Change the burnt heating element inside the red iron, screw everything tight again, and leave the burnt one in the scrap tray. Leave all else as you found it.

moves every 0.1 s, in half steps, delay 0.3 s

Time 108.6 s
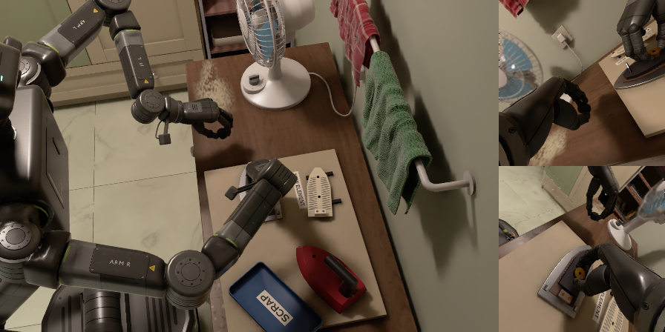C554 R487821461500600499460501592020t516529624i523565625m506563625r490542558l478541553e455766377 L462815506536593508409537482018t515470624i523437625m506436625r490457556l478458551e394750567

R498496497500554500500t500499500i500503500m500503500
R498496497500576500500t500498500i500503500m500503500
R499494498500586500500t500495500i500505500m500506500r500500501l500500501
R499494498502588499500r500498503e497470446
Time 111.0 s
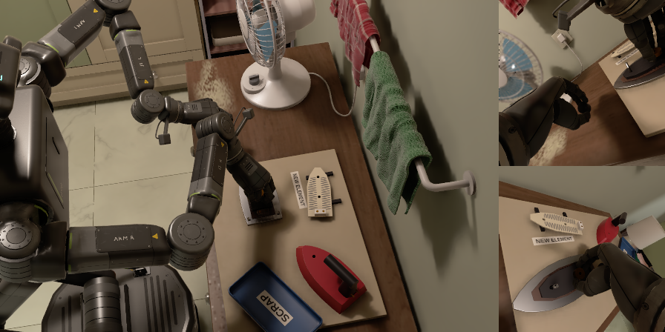C554 R487821461500600500578500438022t516529624i524566625m506566625r490540565l478539559e453770399 L462815506536593508409537482018t515470624i524437626m506436625r490458559l479460553e395750566

R501496497500454500500r500500497l500500498
R501498497500424500500r500501498l500500498e515480432 Lt500493499m500504499l501500501
R501498497500404500500t500505499r500501498l500501498 Lr500500501
R500498496500392500500 Lt500494499i500502500m500503499
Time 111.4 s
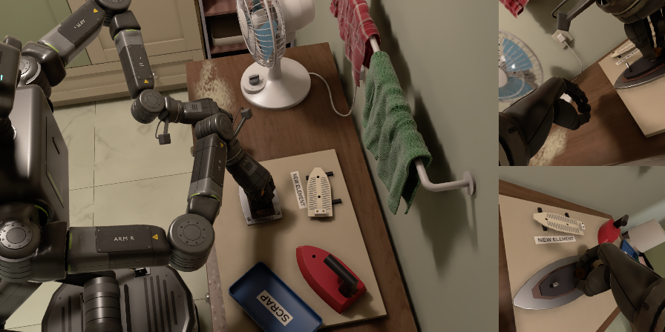C554 R487821462499600500583500444020t516530624i524565625m506565625r490540561l479540555e453770398 L462815506536593508409537482019t515470624i523437625m506435625r490457557l478459551e395750566

R498498497500388500500i500499500r500501499e501478403 Lt500495499
R498498497500388500500 Lt500496499i500502500m500502499r500501501l500501501
R499498498502388499500 Lt500497499i500501499r500501502l500501502
R501498497503396501500t499505499e494472439 Lt500498499r500501503l500501503
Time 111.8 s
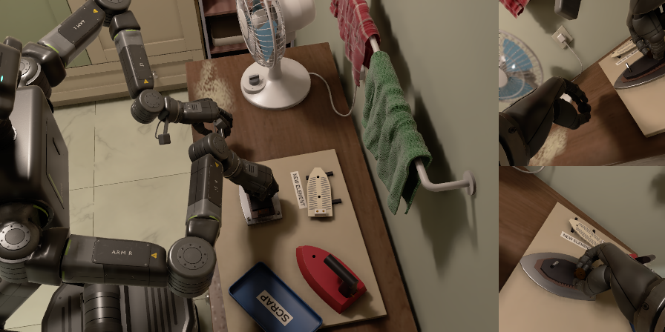C554 R487821461499600499600501507020t516529624i524564624m506565625r490541559l479541553e455766383 L462815506536593508409537482019t515470625i524437626m506435625r490457558l479458552e395751567

R501498497503408501500e498464464 Lm500501499r500501503
R501498497500416500500m500498499 Lt500496499m500502500
R500498500502420499500 Lt500491498i499503499m500504499
R502498499503424501500 Lt501487497i499506499m500506498r500499498l501500499
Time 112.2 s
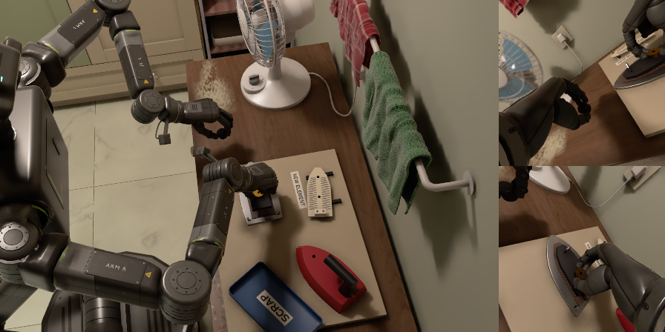C554 R487821461500600499569501572020t516530624i524564625m506565625r490542558l479541553e454761368 L462815506536593508409537482020t515471624i524437625m506435625r490459560l478460555e394751567

R502498499503424501500 Lt501485496i499507498m500507497l501499498
R500498500502420499500e499544531 Lt501487496r500500497
R500498500500416500500e498554549 Lt501490497i499505499m500505498r500499497l500499498
R500498500501416502500 Lt501492498i499503500m500504499l500500498
